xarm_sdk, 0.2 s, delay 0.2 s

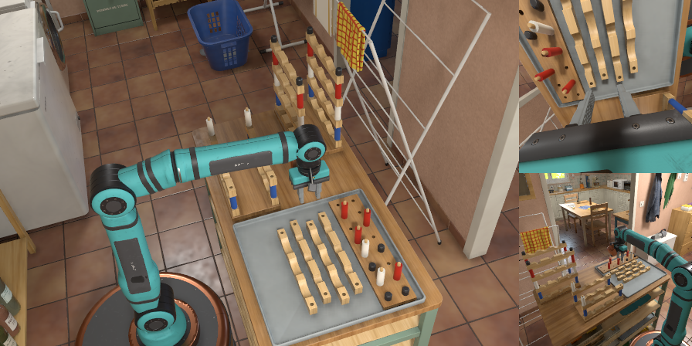R 609 144 1035, -1 1 -100, -95 -32 0, 42. Base. Camera 610 -987 2300, -9 70 -71, 100 4 -8
arm.set_servo_cartesian([608.6, 144.3, 1034.6, 179.8, 0.8, -71.2])
arm.set_gripper_position(322)
base.move(0.0, 0.0, 0.0)

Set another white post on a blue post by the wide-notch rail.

arm.set_servo_cartesian([703.9, 86.2, 1006.8, 179.9, 0.3, -71.3])
